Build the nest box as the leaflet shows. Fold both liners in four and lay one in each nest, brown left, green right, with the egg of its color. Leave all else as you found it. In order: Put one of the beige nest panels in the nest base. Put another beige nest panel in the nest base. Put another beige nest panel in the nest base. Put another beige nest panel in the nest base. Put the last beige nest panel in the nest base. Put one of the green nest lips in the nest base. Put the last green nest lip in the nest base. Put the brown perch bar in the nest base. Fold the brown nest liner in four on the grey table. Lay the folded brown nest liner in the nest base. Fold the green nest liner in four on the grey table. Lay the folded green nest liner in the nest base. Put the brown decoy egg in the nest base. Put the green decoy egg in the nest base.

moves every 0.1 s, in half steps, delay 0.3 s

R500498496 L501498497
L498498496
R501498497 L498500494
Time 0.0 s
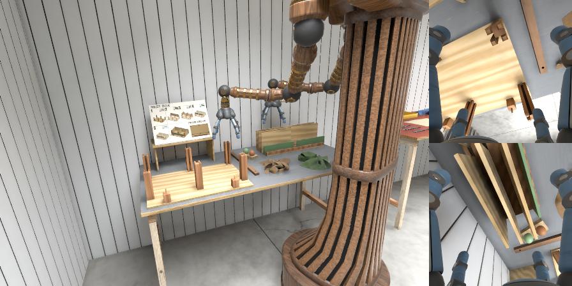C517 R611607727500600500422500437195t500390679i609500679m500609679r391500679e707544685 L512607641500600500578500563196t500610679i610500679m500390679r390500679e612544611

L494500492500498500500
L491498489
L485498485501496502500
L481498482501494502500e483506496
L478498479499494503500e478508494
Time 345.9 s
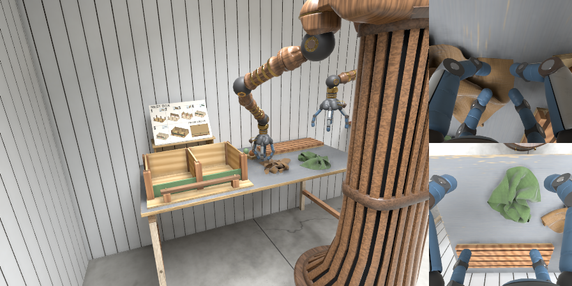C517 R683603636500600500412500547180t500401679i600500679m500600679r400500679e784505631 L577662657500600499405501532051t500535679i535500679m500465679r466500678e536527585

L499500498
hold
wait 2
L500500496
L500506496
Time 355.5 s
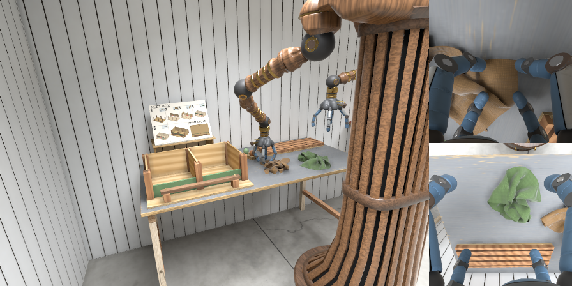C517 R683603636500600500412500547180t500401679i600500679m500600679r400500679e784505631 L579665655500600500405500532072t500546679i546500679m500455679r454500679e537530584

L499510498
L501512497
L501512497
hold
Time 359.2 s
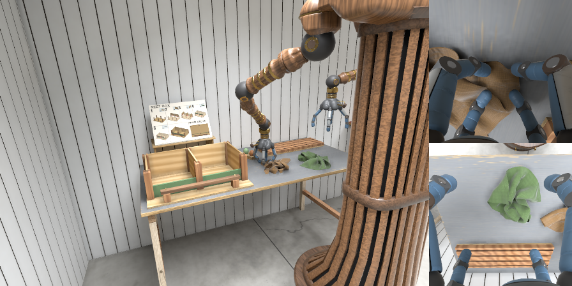C517 R683603636500600500412500547180t500401679i600500679m500600679r400500679e784505631 L580669655501600499405501532046t500534675i530500674m500469673r469500674e539533583

L499500498t500504503i506500504m500493504r493500504
L499504498i505500503m500495503
hold
Lt500503502i505500502m500496502r495500502
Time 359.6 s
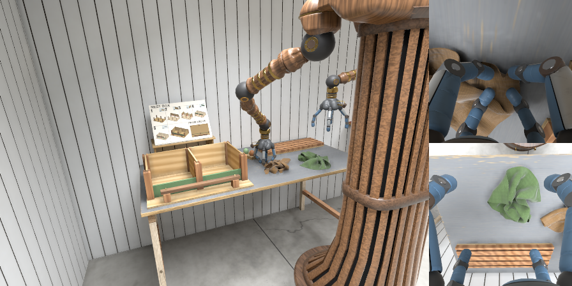C517 R683603636500600500412500547180t500401679i600500679m500600679r400500679e784505631 L580669655500600500405500532040t500531675i529500675m500471675r471500674e539533583

hold
Lt500504502i506500502m500495502r494500502
Lt500507503i509500503m500492503r491500503
Lt500510502i512500503m500489503r489501503
L498504496t500511502m500488503r489501503
Lt500511502i512501503m500488503r488501503
L498506496t500508502i511501503m500491502r489501503
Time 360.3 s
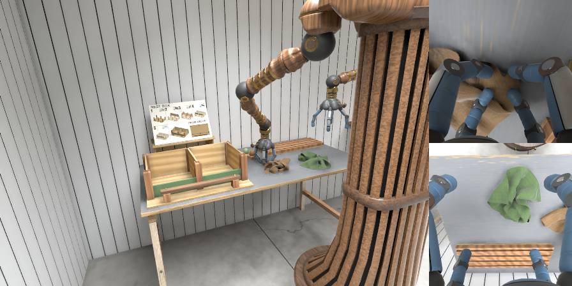C517 R683603636500600500412500547180t500401679i600500679m500600679r400500679e784505631 L580669655500600500405500532044t500532677i531500676m500469676r469499676e539533583

Lt500506502i511501503m500492502r489501503
Li507500503m500496502r493500503
Lt500498500i497500500m500505499r503500500
Lt500489496i485500495m500517494r516499495
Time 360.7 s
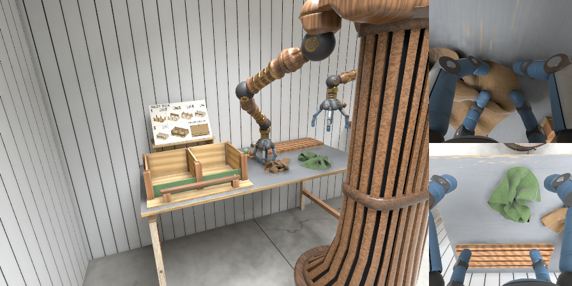C517 R683603636500600500412500547180t500401679i600500679m500600679r400500679e784505631 L580668655500600500405500532063t500542678i538500677m500460678r462500677e539533583

L498506496t500480492i474500488m500528487r527500488
L500504496t500482493i477500489m500523489r524500489
Lt500491497i488500495m500512495r512500495
L500500496t500500502i502500504m500498504r498500503
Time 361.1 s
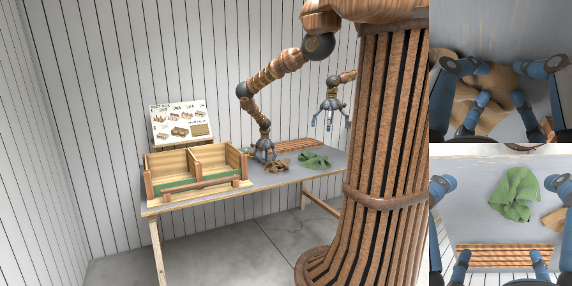C517 R683603636500600500412500547180t500401679i600500679m500600679r400500679e784505631 L580668655500600500405500532056t500540678i535500677m500465677r464500677e539533583

L500502496t500505504i508500507m500492507r491500507
L499504498t500506505i509500507m500490507r490500507
L499506498i508500505m500492505r492500505
Lt500506504i506500503m500494503r493500504
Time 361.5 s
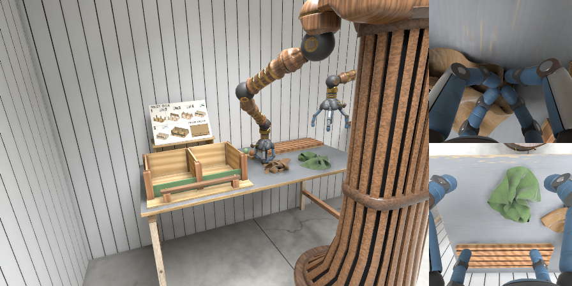C517 R683603636500600500412500547180t500401679i600500679m500600679r400500679e784505631 L580669655500600500405500532019t500524672i515500669m500485669r485500669e539534583

Li506501503m500494503
Li506501503
L498506496t500507503i507501503m500494503r493500503
Lt500509504i511501504m499490504r489500504
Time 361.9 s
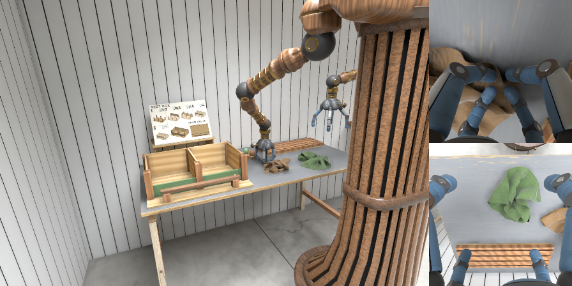C517 R683603636500600500412500547180t500401679i600500679m500600679r400500679e784505631 L580669655500600500405500532029t500525675i522499674m500477675r477500674e539534583

Lt500511504i513501504m499487504r487500504
Li513501504m499487504r487500504
Lt500510503i513502504m499487503r487500504
L498508496t500510503i514502504m500487503r487500504
L498508496t500510503i514502504m500486504r487500504
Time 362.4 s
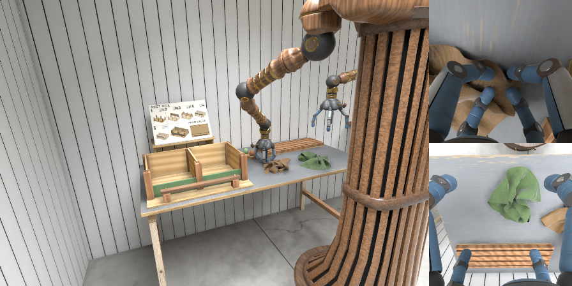C517 R683603636500600500412500547180t500401679i600500679m500600679r400500679e784505631 L580669655500600500405500532039t500530676i528499676m500472676r471500676e539534583

L498508494t500506502i510502503m500492503r491500503
L498508494t500498500i498501500m500502500r502500500
Lt500489496i485500495m500515495r514500495
L500506494t500480492i474500488m500526488r526500488
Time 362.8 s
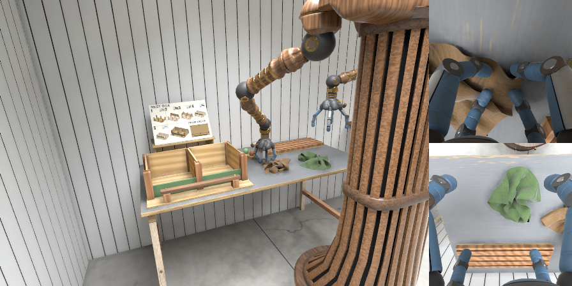C517 R683603636500600500412500547180t500401679i600500679m500600679r400500679e784505631 L580668655500600500405500532053t500537678i534499677m500464677r465500677e539533583

Lt500479490i472500485m500528485r528500485
L499502498t500486494i482500490m500519490r518500490
Lt500498501i498500501m500502501r502500501
L501500497t500504504i506500506m499496505r496499505
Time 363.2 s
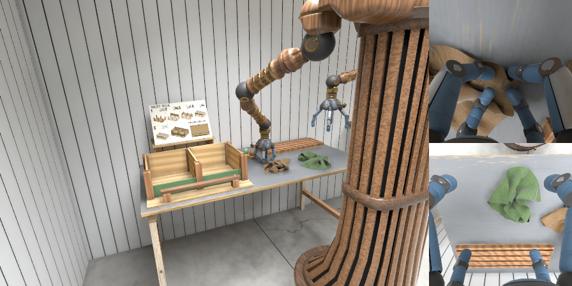C517 R683603636500600500412500547180t500401679i600500679m500600679r400500679e784505631 L580669655500600500405500532021t500522673i516500670m500482670r483500670e539534583

L500502496t500506505i508500507m499493506r493499506
Lt500506504i509500506m499493505r492499506
L499504498t500506504i507500504m499493504r493500504
Lt500506504i506500503m500494503r494500503
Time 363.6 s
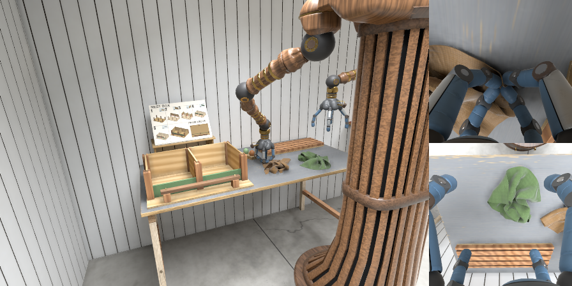C517 R683603636500600500412500547180t500401679i600500679m500600679r400500679e784505631 L580670655500600500405500532014t500519673i513500670m501485671r486501671e539534583

Lt500506504i505500503m500494503r494500503
Lt500507503i506500503m500494503r494500503
L498508496t500509504i509500504m499491504r491500504
Lt500512504i513500504m499488504r488500504
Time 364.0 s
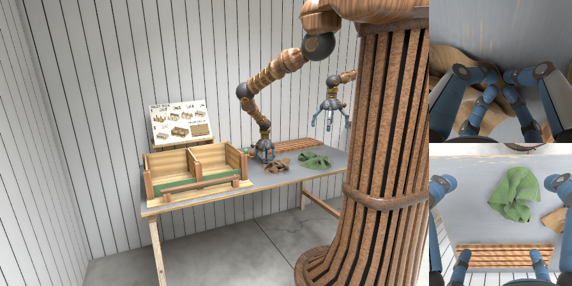C517 R683603636500600500412500547180t500401679i600500679m500600679r400500679e784505631 L580669655500600500405500532020t500520674i519500674m500481674r480500674e539534583

L498506496i513501504m499488504r488500504
Lt500512504i514501504m499487504r487500504
Lt500509504i511501504m499489504r489500504
L498508496t500509504i511501504m498490504r489500504
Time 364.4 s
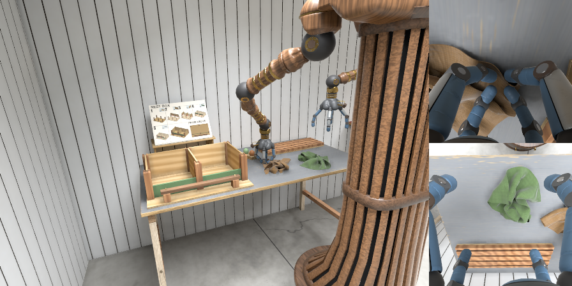C517 R683603636500600500412500547180t500401679i600500679m500600679r400500679e784505631 L580669655500600500405500532027t500524675i522499675m501477675r477500675e539534583

L498508496t500504502i504501502m499496502r496500502
L498506496t500496499i493501498m499507498r507500498
Lt500490495i484501493m499516493r515500493
Lt500488495i483501492m499517492r517500492
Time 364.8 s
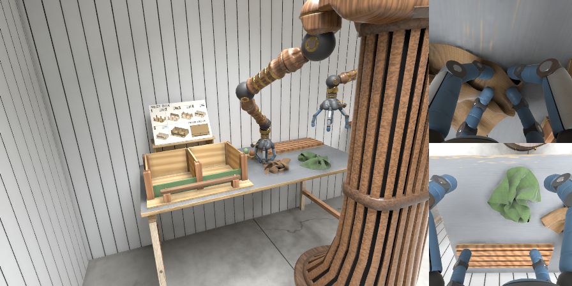C517 R683603636500600500412500547180t500401679i600500679m500600679r400500679e784505631 L580669655500600500405500532039t500530677i528499677m501471677r472500677e539534583

L500504496t500493498i491500496m500509496r509500496
Lt500501502i502500502m500498502r498500502
L500500496t500505504i507500505m500494505r494500505
L498504496t500506504i508500505m500493505r493500505
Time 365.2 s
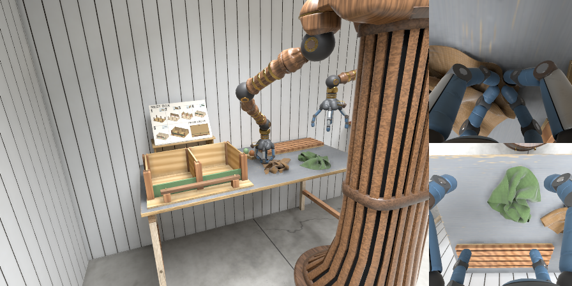C517 R683603636500600500412500547180t500401679i600500679m500600679r400500679e784505631 L580670655500600500405500532014t500519673i514500670m500486671r486500670e539534583

Li507500504m500494504r494500504
L498506496
Lt500505503i505500503m500495503r495499503
L498508496t500506503i506500503m500494503r494499503
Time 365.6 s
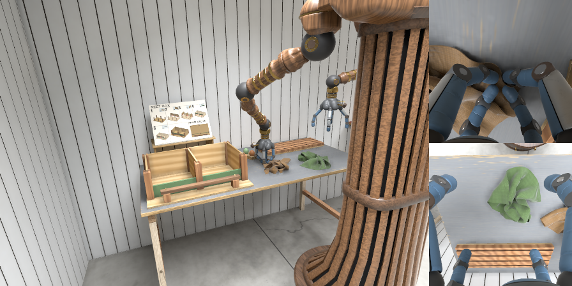C517 R683603636500600500412500547180t500401679i600500679m500600679r400500679e784505631 L580669655500600500405500532019t500519674i518500674m500482674r482500674e539534583

Lt500508504i508500504m500492504r491500504
Lt500509504i510500504m499490504r489500504
L498506496t500509504i511500504m499490504r489500504
Lt500510504i512501504m499489504r489500504
Lt500510504i512501505m499489504r489500504
Lt500510504i512502505m499488504r488499504
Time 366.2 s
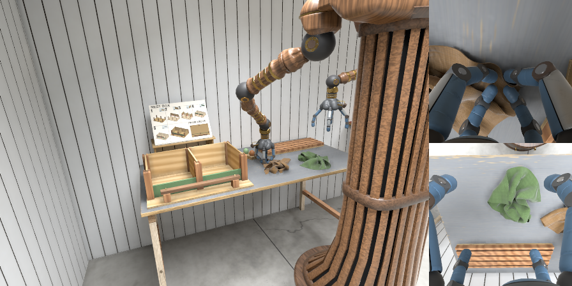C517 R683603636500600500412500547180t500401679i600500679m500600679r400500679e784505631 L580669655500600500405500532023t500522675i520499675m501479676r479500675e539534583

Lt500510504i512502505m499488504r488499504
Lt500509504i512502505m499489504r488500505
Lt500509504i512502505m499489504r488500505
Li512502505
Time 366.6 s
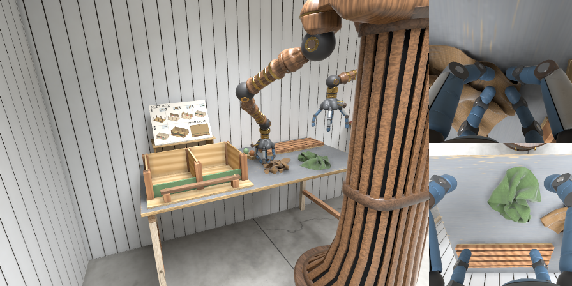C517 R683603636500600500412500547180t500401679i600500679m500600679r400500679e784505631 L580669655500600500405500532033t500527677i525499677m500474677r475500677e539534583

Lt500508503r488500504
Lt500508503i512502504r488500504
L498512494t500502501i504501502m500498501r497500501
L498508494t500494498i493500497m500508497r508500497
L498506494t500484493i480500490m500522490r522500490
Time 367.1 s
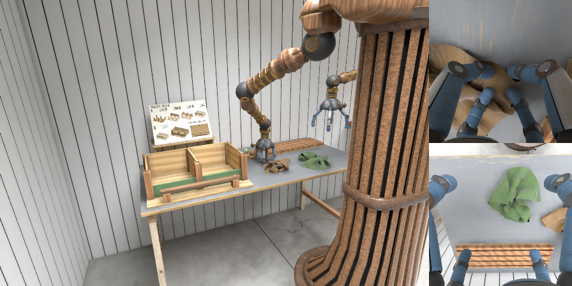C517 R683603636500600500412500547180t500401679i600500679m500600679r400500679e783505631 L580668655500600500405500532042t500530679i528500678m500469679r470500678e539534583

Lt500476487i468500480m500533480r533501480
Lt500484491i477500486m500523486r523500486
Lt500495498i493500497m499509495r509499496
Lt500500501i501500503m499502500r502499501
L499502498t500502502i505500504m499499502r498499502
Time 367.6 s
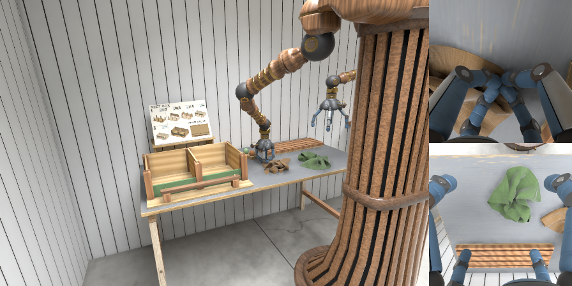C517 R683603636500600500412500547180t500401679i600500679m500600679r400500679e784505631 L580669655500600500405500532009t500515672i509500668m501487670r488501670e539534583

L499506498t500503502i507500505m499497503r496499503
L501506497t500503502i508500505m499495503r494499503
Lt500505503i507500504m499494503r494499504
Li506500503m500494503r494500503
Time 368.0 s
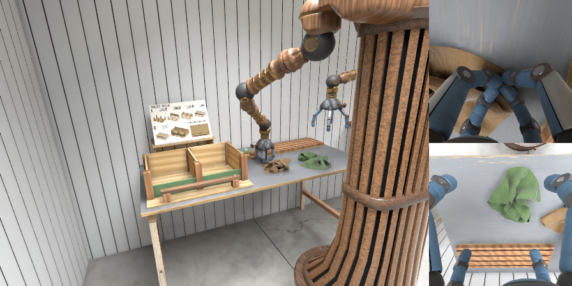C517 R683603636500600500412500547180t500401679i600500679m500600679r400500679e784505631 L580669655500600500405500532013t500517674i512500672m501485673r486501672e539534583

Lt500505503m500495503r495500503
L499504498t500506503i506500503m500494503r494500503
Li505500503m499495503r495500503
Lt500497499i494500497m499506497r507500497
Lt500489494i483500490m499517490r518500490
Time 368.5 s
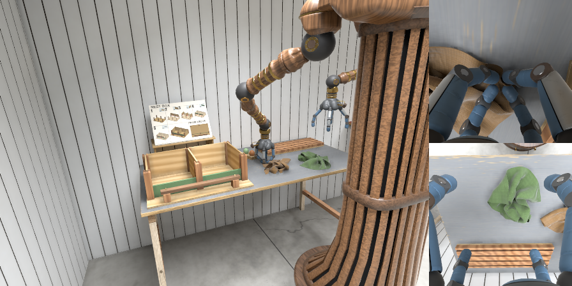C517 R683603636500600500412500547180t500401679i600500679m500600679r400500679e784505631 L580669655500600500405500532017t500518675i517500675m501482675r482500675e539534583

L498504496t500485492i478500486m500522486r522500486
hold
Lt500481487i473503479m499529478r528498478
L500502496t500481488m499528479r527498479
Li475503481m500528480r527498480
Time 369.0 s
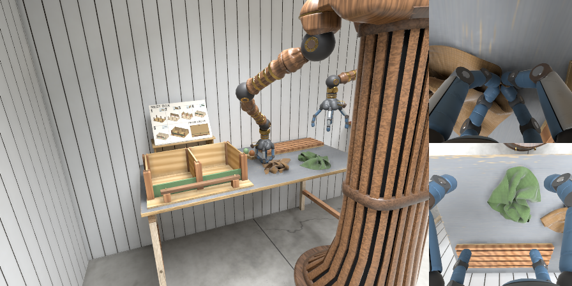C517 R683603636500600500412500547180t500401679i600500679m500600679r400500679e784505631 L580670655500600500405500532009t500515673i511497672m501487672r488502672e539534583

Lt500483489m500527480r526498480
L499504498i476503482m500527481r525498481
Lt500484490i477503483m500525482r524498482
Lt500485491i478503484m500525483r523498483
Lt500482488i475503480m500528479r527498479
Li474503480m500529479r528498479
Li473503479m500529478
L499502498r528498478
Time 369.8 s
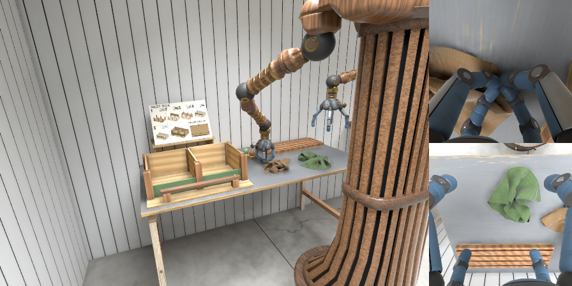C517 R683603636500600500412500547180t500401679i600500679m500600679r400500679e784505631 L580670655500600500405500532007t500513673i510497672m500487672r489502672e539535583

Lt500481487
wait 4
L499504498
hold
hold
L501502497
hold
hold
L499504498
hold
hold
hold
L499500498
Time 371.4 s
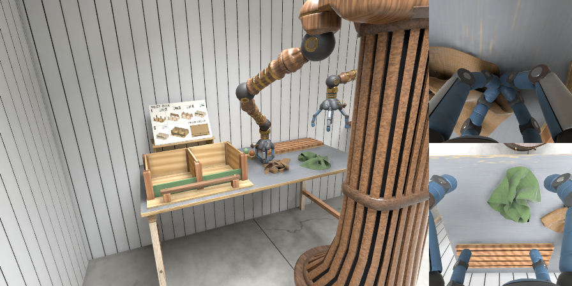C517 R683603636500600500412500547180t500401679i600500679m500600679r400500679e784505631 L580670655500600500405500532007t500513673i510497672m500487672r489502672e539535583

hold
L499496498
L500490496
L500482496
L499478498
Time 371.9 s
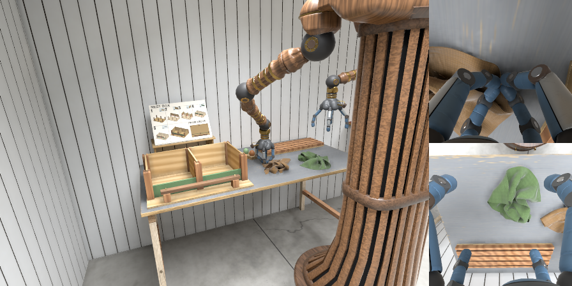C517 R683603636500600500412500547180t500401679i600500679m500600679r400500679e784505631 L580669655500600500405500532007t500513673i510497672m500487672r489502672e539535583

L500478500
L499478498
L499476498
L499476498
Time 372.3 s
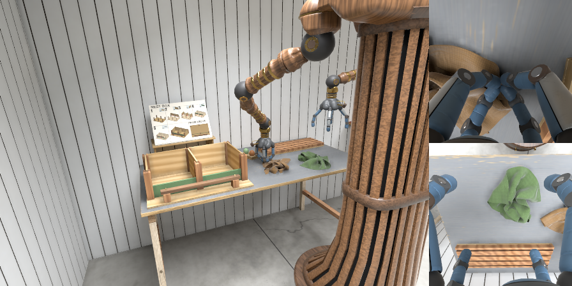C517 R683603636500600500412500547180t500401679i600500679m500600679r400500679e784505631 L580666655500600500405500532007t500513673i509497672m500487672r489502672e538533582

L499478498
L499478498
L499478498e498486505
L499478498e499486507
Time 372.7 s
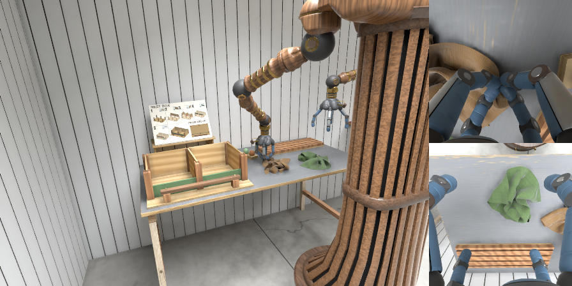C517 R683603636500600500412500547180t500401679i600500679m500600679r400500679e784505631 L580661655500600500405500532007t500513673i509497672m500487672r489502672e535530582

L501482497
L499484498
L499490498
L499494498
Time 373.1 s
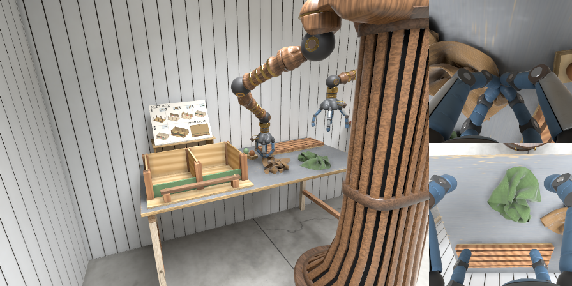C517 R683603636500600500412500547180t500401679i600500679m500600679r400500679e784505631 L580657655500600500405500532007t500513673i509497672m500487672r489502672e533526582

hold
hold
hold
R498498496t500506500i495500500m500495500r506500500
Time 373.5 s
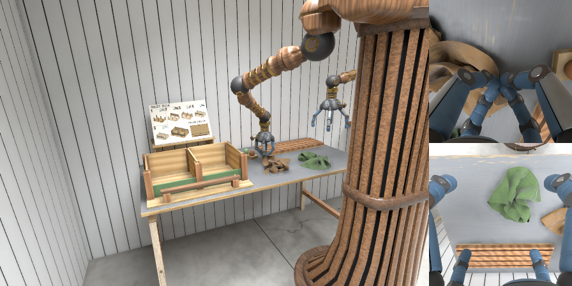C517 R683603636500600500412500547180t500401679i600500679m500600679r400500679e784505631 L580655655500600500405500532007t500513673i509497672m500487672r489502672e533525582

R494500496500498500500t500512500i489500500m500489500r512500500
R486500493500494500500t500511500i489500500m500489500r512500500
R478502490500490500500t500507500i489500500m500489500r512500500
R466504486500484500500t500504500i489500500m500489500r513500500
R454508483500480500500t500504500i489500500m500489500r513500500
R443510478500476500500t500506500i488500500m500488500r512500500
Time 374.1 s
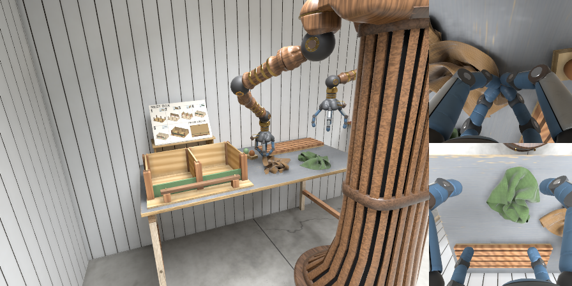C517 R682603635500600500411500546160t500411679i590500679m500591679r411500679e782505632 L580655655500600500405500532007t500513673i509497672m500487672r489502672e533525582

R438510476500472500500t500508500i488500500m500488500r512500500e430510536
R435510475502472499500t500509500i488500500m500488500r512500500e429506537
R435510475503472501500t500509500i488500500m500488500r512500500e426508531
R435510475501470502500t500508500i488500500m500488500r512500500
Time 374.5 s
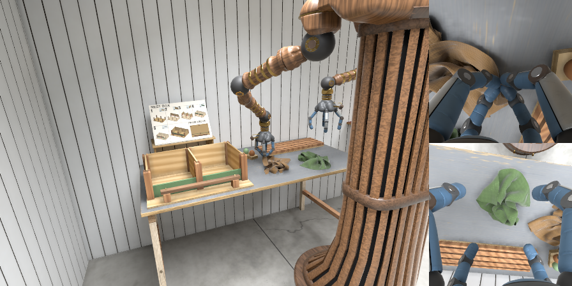C517 R672605632500600500405500532141t500417679i577500679m500577679r426500679e773508637 L580655655500600500405500532007t500513673i509497672m500487672r489502672e533525582

R435510475500470500500t500510500i488500500m500488500r512500500
R435510475500472500500t500512500i488500500m500488500r512500500
R435510475501472502500t500512500i488500500m500488500r512500500
R435510475501470502500t500512500i494500500m500489500r505500500e425506517
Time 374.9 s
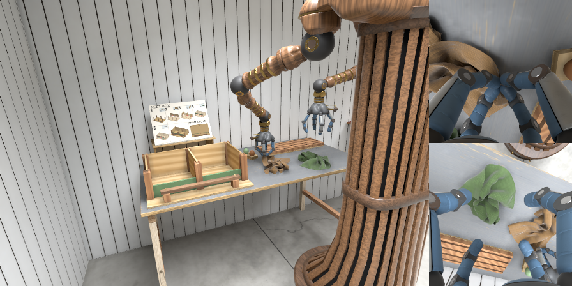C517 R658608628500600500401500510115t500428679i562500679m500563679r440500679e757509644 L579655655500600500405500532007t500513673i509497672m500487672r489502672e533525582

R435510475500470500500t500512500i494500500m500494500r504500500e425500517
R436510477500472500500t500512500i496500500m500496500e422504511
R438510476500472500500t500507498i486500496m500488496r513500497
R438512476501470502500t500502500i498500500m500499500r501500500
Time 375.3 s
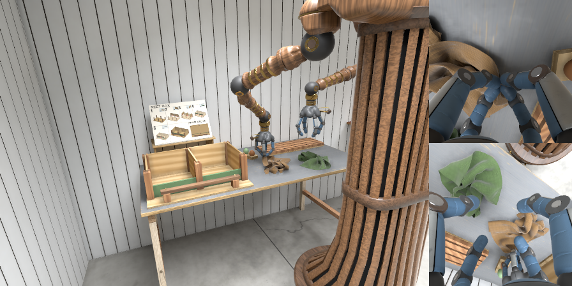C517 R643610622500600500401500488085t500443679i549500679m500548679r453500679e740511649 L580655655500600500405500532007t500513673i509497672m500487672r489502672e533525582

R438512476501470502500t500501500
R436512477501472502500t500501501
R437514479501472502500e427504496
R438516481500472500500e430502495
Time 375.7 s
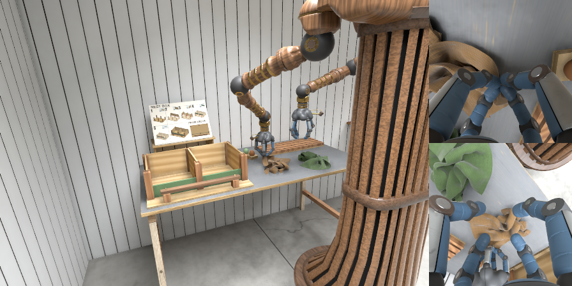C517 R629613618500600500406500466066t500454678i540500677m500540677r460500677e723513651 L579655655500600500405500532007t500513673i509497672m500487672r489502672e533525582

R439520484500474500500e433506491
R438524487499476503500e436510488
R439524489499474503500e439514484
R440524491501474502500e438518481
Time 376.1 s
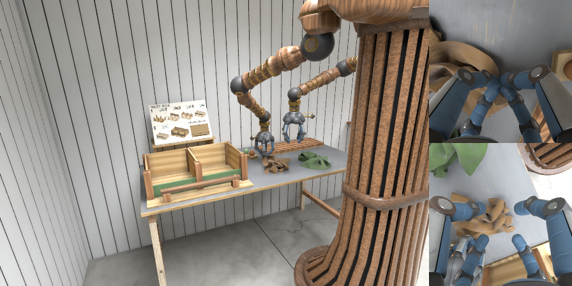C517 R615616614500600500416501446069t500455679i544500679m500544679r456500679e707514650 L579655655500600500405500532007t500513673i509497672m500487672r489502672e533525582

R440526491501476502500e438512481
R441528490501476502500
R441528490501476502500
R443528489501476502500
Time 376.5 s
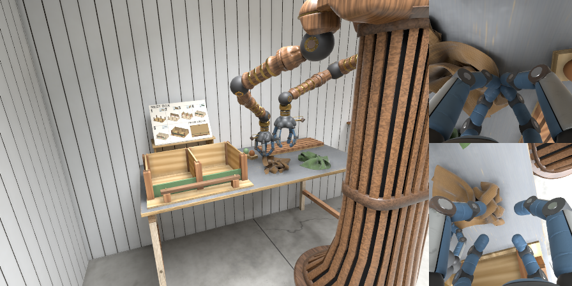C517 R601622611500600500428500431069t500455679i544500679m500544679r456500679e692516646 L579655655500600500405500532007t500513673i509497672m500487672r489502672e533525582

R447528492501478502500
R454532493501482502500
R463538494501486502500e460520473
R472542496502492504500e468520476
